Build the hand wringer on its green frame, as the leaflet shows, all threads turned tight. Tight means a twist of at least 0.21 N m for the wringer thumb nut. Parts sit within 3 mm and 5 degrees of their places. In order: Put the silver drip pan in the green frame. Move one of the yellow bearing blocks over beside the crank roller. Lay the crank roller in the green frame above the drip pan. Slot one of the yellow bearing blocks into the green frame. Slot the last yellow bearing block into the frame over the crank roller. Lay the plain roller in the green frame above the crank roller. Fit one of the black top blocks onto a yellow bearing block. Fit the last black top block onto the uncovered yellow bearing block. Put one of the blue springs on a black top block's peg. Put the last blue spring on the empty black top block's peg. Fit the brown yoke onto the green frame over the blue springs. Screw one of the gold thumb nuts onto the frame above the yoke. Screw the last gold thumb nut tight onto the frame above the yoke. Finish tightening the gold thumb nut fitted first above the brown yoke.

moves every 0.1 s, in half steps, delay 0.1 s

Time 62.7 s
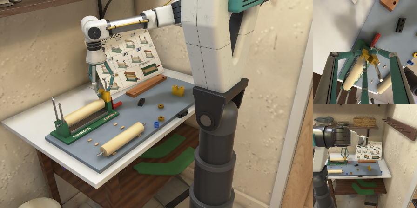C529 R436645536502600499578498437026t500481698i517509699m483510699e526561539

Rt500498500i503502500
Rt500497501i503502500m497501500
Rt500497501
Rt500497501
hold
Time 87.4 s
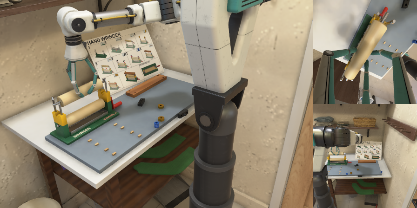C529 R423632509500600500578500438042t500466699i518516697m483517697e512557532

R501502497
hold
hold
hold
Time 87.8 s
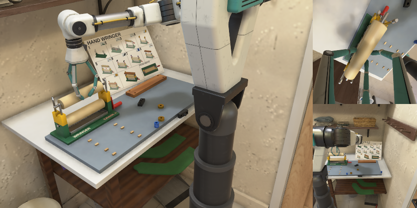C529 R423633509500600500578500438042t500466699i518516697m483517697e512558532

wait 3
R500496496
hold
hold
R500510496
R499526496501500497500
R499540496
R499544498
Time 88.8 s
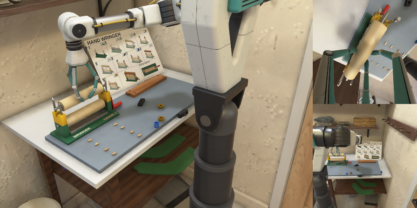C529 R423635509500600500578500438042t500466699i518516697m483517697e512559531

R501536497
R501526497
hold
hold
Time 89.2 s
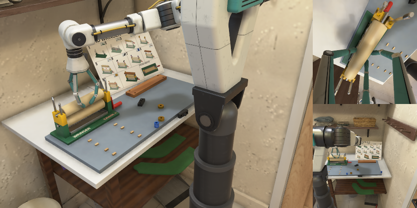C529 R423643509501600500578499438042t500466699i518516697m483517697e511562529

R501498497
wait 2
R501500497t500514497i497492498m504492498
Rt500506499i505497500m495497500
Rt500496500i515503502m485503502
Rt500493501i517504503m482505503
